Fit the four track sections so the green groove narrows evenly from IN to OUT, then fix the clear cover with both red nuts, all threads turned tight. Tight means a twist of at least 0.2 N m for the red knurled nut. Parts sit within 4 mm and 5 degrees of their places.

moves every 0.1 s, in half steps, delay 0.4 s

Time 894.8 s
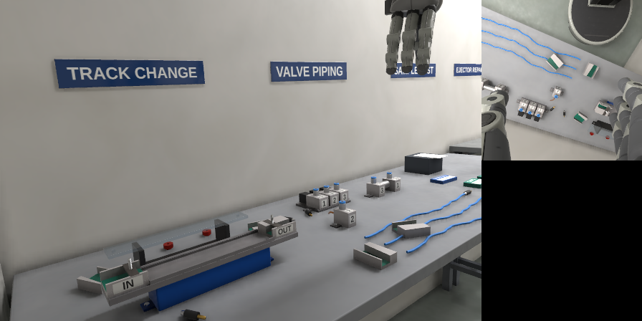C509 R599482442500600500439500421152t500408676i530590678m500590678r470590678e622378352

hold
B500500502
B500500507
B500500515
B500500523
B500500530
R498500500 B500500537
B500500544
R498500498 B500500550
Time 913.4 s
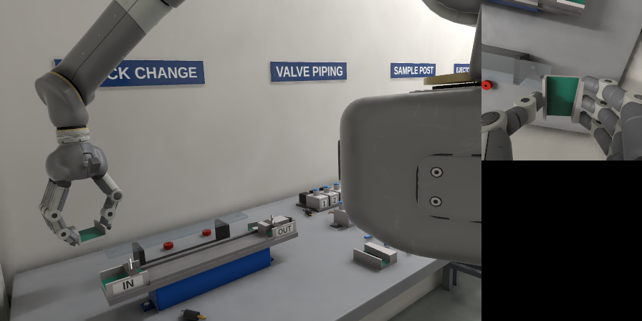C509 R415554413500600501421500439050t500463675i530537678m500537678r470536678e494434385

R570500472500578500500
R570500470498578498500
R568504470498578498500
R566510472500576498500
R562514474500570498500
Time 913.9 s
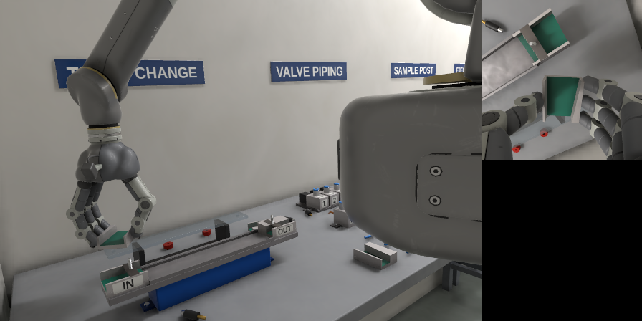C509 R434554404499600501400499509050t500463675i530537678m500537678r470536678e502418381

R553518477500560500500
R541524483500546500500
R525526490498528498500
R512524495498514498500
R504514498500506500500
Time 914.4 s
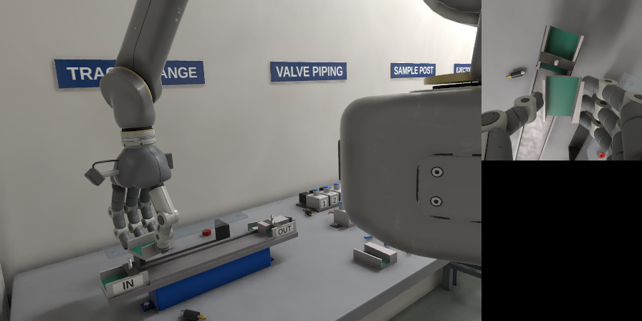C509 R452556397500600500430500571050t500463675i530537678m500537678r470536678e505408373

hold
hold
R500500500
hold
R500502498
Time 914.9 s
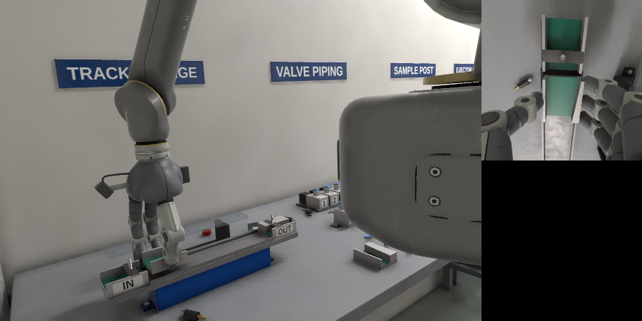C509 R457562395500600500446500584050t500463675i530537678m500537678r470536678e503408372

R498502494
R496506494502500500500
R494510496
R494510496
R496508498t500516496i500491498m500491498r500491498
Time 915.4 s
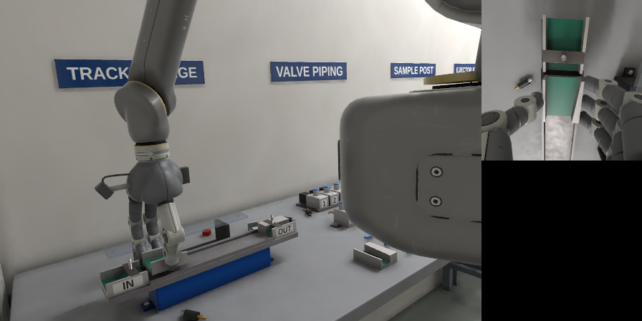C509 R457562394500600500445500584050t500463675i530537678m500537678r470536678e502408372

R498506498t500505499i500497500m500497500r500497500
Rt500499500i500501500m500501500r500501500
R500502498t500498500i500502500m500502500r500502500
Rt500497500i500503500m500504500r500503500
Rt500496500i500504500m500504500r500504500
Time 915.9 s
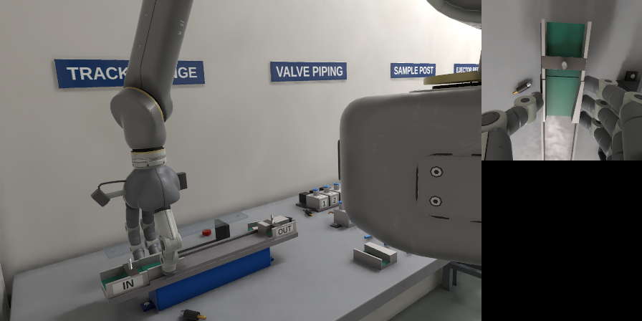C509 R455565393500600501445500584050t500463675i530537678m500537678r470537678e500410371

R500500500t500494500i500505500m500505500r500505500
Rt500496500m500503500r500503500
R500496502t500497500r500502500
R504486506i500501500
R511472515
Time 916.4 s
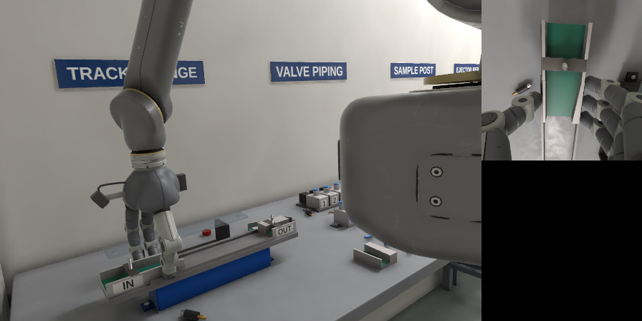C509 R455565393500600501445500584060t500458676i530541678m500541678r470541678e500410371

R529470542500504500500
R549474571500508502500
R560486586498510500500
R562494590498508500500
R560500590500508500500e551514547
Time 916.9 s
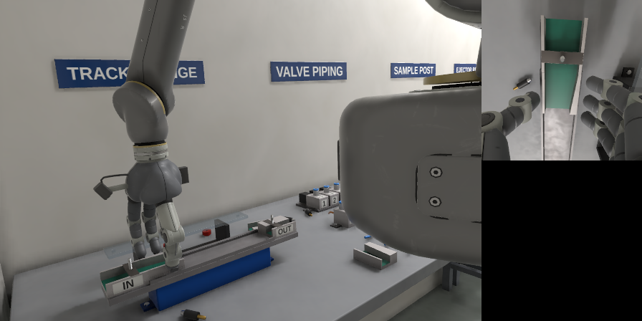C509 R457561396500600501445499584064t500455676i530543678m500543678r470543678e502408371

R562500592500510500500
R562500592500510500500
R562500592500508500500
R562500590500508500500
R562500590502510500500
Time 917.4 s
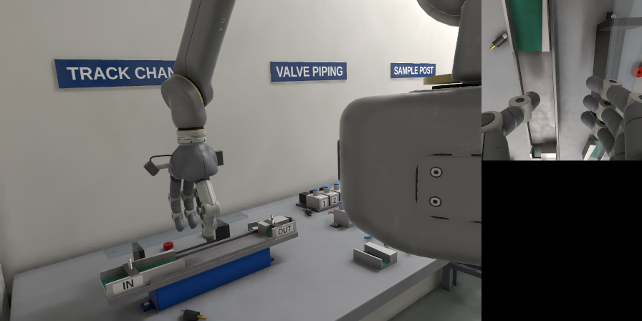C509 R473559419500600500453500588064t500455676i530543678m500543678r470543678e516408381

R562500590502510500500
R562502590500510500500
R562506590500510500500
R560512588502508500500
R547530571502506500500
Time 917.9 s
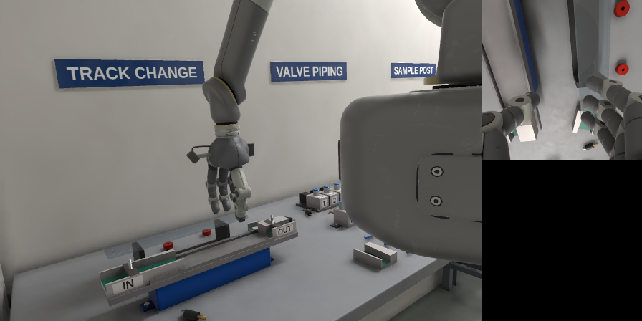C509 R491559445500600500461500592064t500455676i530543678m500543678r470543678e528414392

R533546548500506500500
R518548525e509544523
R507540512e505530514
R500522502e498514506
Re498502500
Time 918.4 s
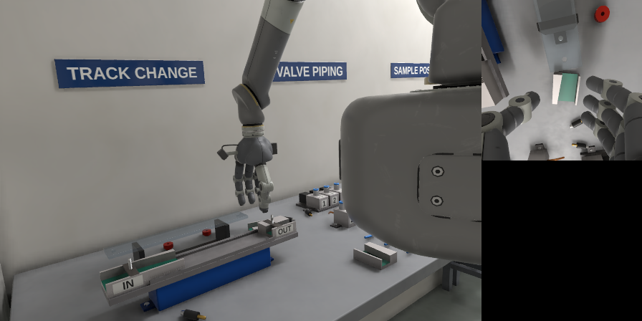C509 R506563467500600499468501595064t500455676i530543678m500543678r470543678e536425401

hold
hold
R500514500
R500530500t500501500
R502534500t500504500i500498500m500498500r500498500
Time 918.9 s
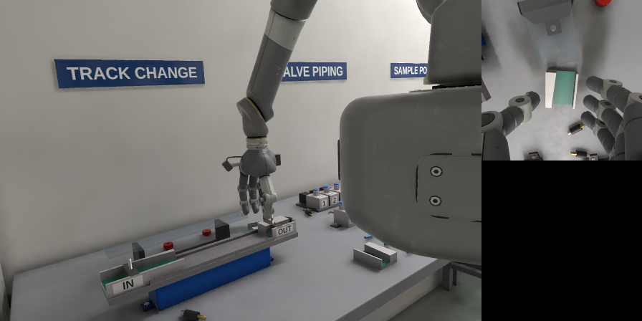C509 R507571469500600499469500595064t500455676i530543678m500543678r470543678e537433405

R502530500t500503500i500497500m500497500r500497500
R500524500502500500500t500505500i500495500m500495500r500495500
R500520500t500505500i500495500m500495500r500495500
R500510500i500495500m500495500r500495500
Rt500500501i500495500m500495500r500495500
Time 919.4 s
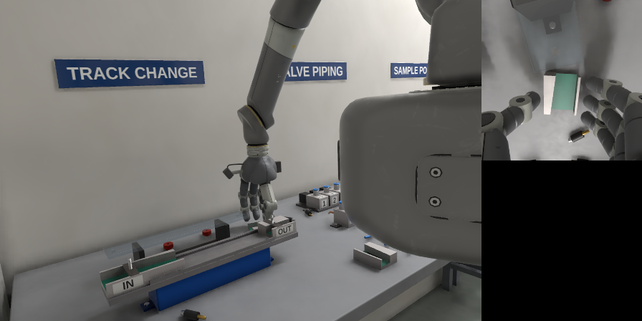C509 R507576469500600499469501595062t500457676i530543678m500542678r470542678e536436406

R500500500t500508498i500496499m500496499r500496499
Rt500520495i500491498m500491498r500491498
R500498500t500531490i500487497m500486497r500487497
R500482500t500529491i500487497r500487497
R500460500i500485497m500485497r500485497
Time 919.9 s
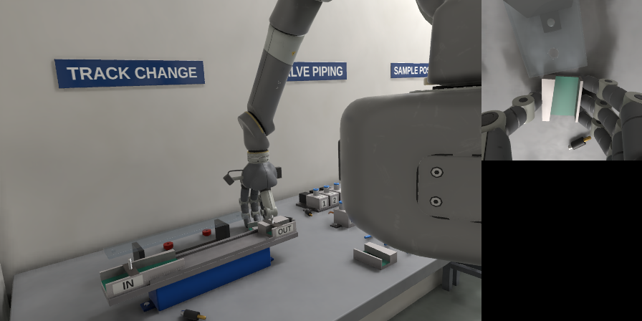C509 R507580469500600500469500595054t500459676i530537678m500536678r470536678e536439407

R500430498t500526492i500486497
R500406496500498500500t500525493i500487497m500486497r500486497
R496404492500488500500t500524493m500487497r500487497
R491418485498478498500t500523493i500488497
R486448475498464498500t500522494e515464481
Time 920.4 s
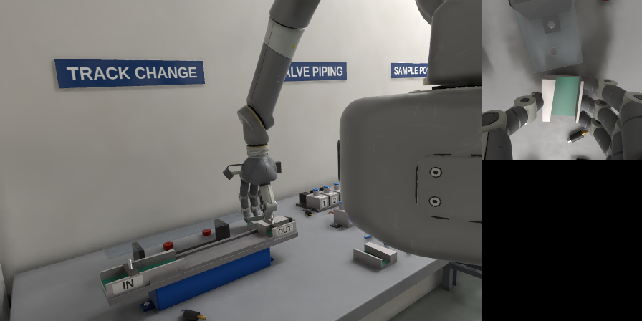C509 R507572469500600500469500595050t500463675i530536678m500536678r470536678e536433405

R482476467498450500500m500488498r500488498
R477492457498438500500i500488498
R473498452500428500500
R471500448500424500500
R473500448498424500500
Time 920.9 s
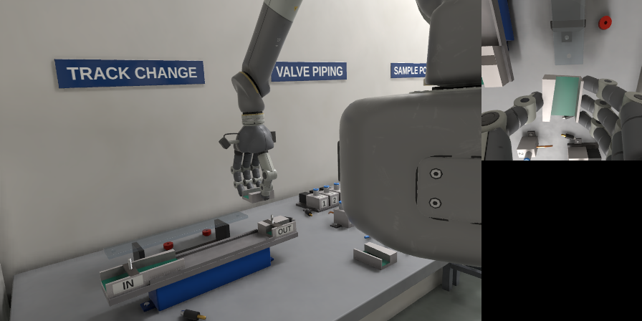C509 R505554465500600500449500586050t500463675i530536678m500536678r470536678e539420399

R473498450498422500500t500521494r500488497
R473498450500422500500i500489497
R471500448500424500500t500520495
R471500446498424500500
R473498448498424500500
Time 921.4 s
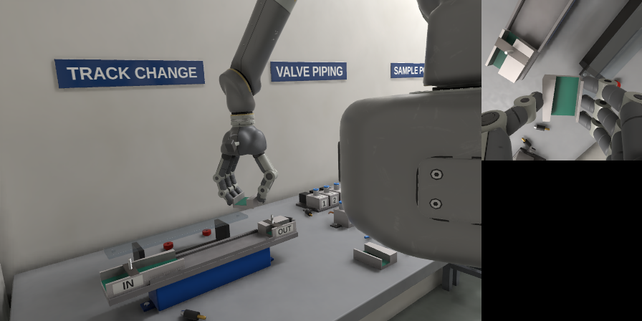C509 R498554451500600500406500533050t500463675i530536678m500536678r470536678e541416396

R473498450500424500500e506494498
R473498448500424500500e506496500
R473500448500424500500
R471500448498424500500
R471500448498424500500
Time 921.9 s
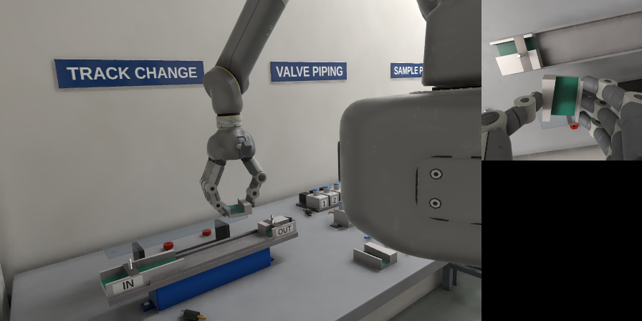C509 R490554437500600500408500460050t500462675i530536678m500536678r470536678e542413394

R473498448500422500500
R473498448500422500500
R473498448498424500500
R471500450498426500500
R473500452500428502500e496506502
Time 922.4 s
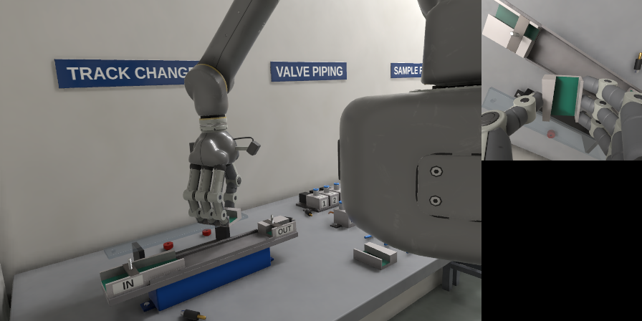C509 R482554423500600500459500409050t500462675i530536678m500536678r470536678e542412394

R475502455500432502500e494508504
R482514461500444500500e487514509
R486528473500460500500e481520511
R491536485498478500500e483524513
R496534494498490500500e485524513
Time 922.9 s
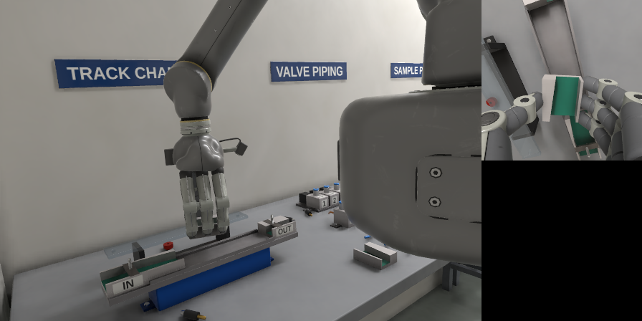C509 R474554409500600500530500405050t500462675i530536678m500536678r470536678e540412393

R500520498e492514506
R502506500e498504502
Re500498500
hold
hold
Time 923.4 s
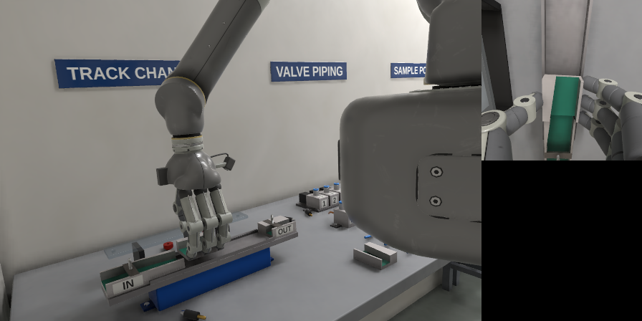C509 R472562404501600499555499416050t500462675i530536678m500536678r470536678e536417396

R498500498502500500500
R496502496
R494506494
R494510496
R496510496
R496508496t500516496i500492499m500491498r500492498
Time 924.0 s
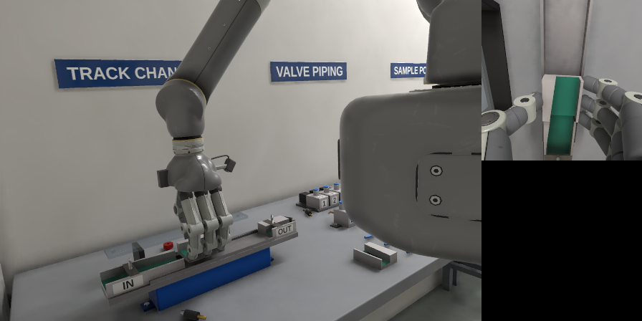C509 R472562404500600500555499416050t500462675i530536678m500536678r470536678e535418396

R498506498t500505499i500497500m500497500r500497500
Rt500499500i500501500m500501500r500501500
R500500500t500498500i500502500m500502500r500502500
Rt500497500i500503500m500503500r500503500
Rt500496500i500504500m500504500r500504500
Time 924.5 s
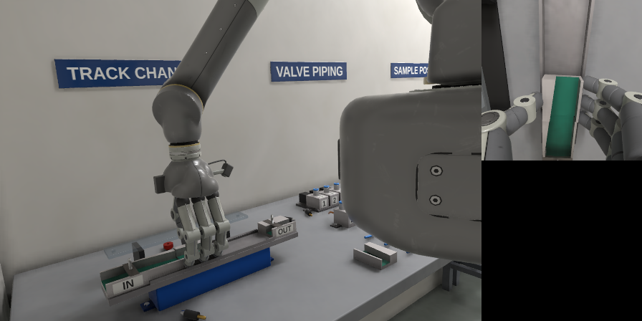C509 R470564403501600500555500416050t500462675i530536678m500536678r470536678e533419397

Rt500495500i500505500m500505500r500505500
hold
R500498500r500503500
R504486500500502500500
R514474501500506500500
